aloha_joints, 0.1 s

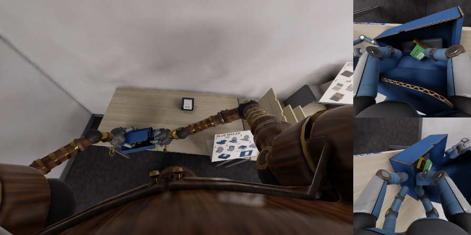R joints 38 57 -137 102 -9 -17 102, 448 123 85, 19 75 -63, 78 27 56, 33, tips 0 -28 179, 27 0 179, 0 24 178, -27 0 179. L joints 92 68 -132 118 61 -41 -25, 460 292 142, 23 -43 -87, -44 76 -49, 107, tips 0 54 178, 48 0 177, -15 -73 178, -66 -9 178. Torso joints 562. Base. Camera 98 -7 1009, 49 -7 -87, -15 -99 0
[1.598, 1.186, -2.297, 2.064, 1.068, -0.724, -0.428, 0.55, 0.000, 0.054, 0.178, 0.048, 0.000, 0.177, -0.015, -0.073, 0.178, -0.066, -0.009, 0.178, 0.669, 0.987, -2.388, 1.784, -0.150, -0.299, 1.783, 0.17, 0.000, -0.028, 0.179, 0.027, 0.000, 0.179, 0.000, 0.024, 0.178, -0.027, 0.000, 0.179, 0.562, 0.000, 0.000, 0.000]

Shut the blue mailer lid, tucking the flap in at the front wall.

[1.548, 1.200, -2.292, 2.043, 1.105, -0.762, -0.444, 0.47, 0.000, 0.053, 0.177, 0.049, 0.000, 0.177, 0.000, -0.048, 0.176, -0.054, 0.000, 0.177, 0.668, 0.986, -2.386, 1.775, -0.141, -0.304, 1.789, 0.20, 0.000, -0.028, 0.179, 0.026, 0.000, 0.179, -0.019, 0.031, 0.179, -0.027, 0.001, 0.179, 0.562, 0.000, 0.000, 0.000]
